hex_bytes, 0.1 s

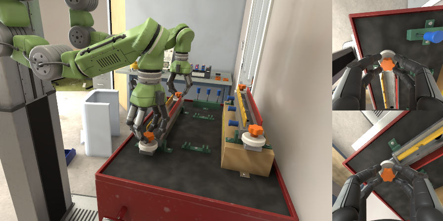R -37 278 516, -1 100 0, 75 0 67, 25, tips 18 -21 147, 18 21 147, -18 21 146, -18 -21 147. L 74 277 933, 0 100 0, 94 0 -35, 26, tips 18 21 147, 18 -21 146, -18 -21 147, -18 21 147. Base. Camera 1315, 2 37 93, 100 -5 0

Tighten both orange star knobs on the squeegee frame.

7F87FE7FE8047FE58ACBF80080080080080080080080080080080080080780B8077FC805581CA7800800800800800800800800800800800800800800800
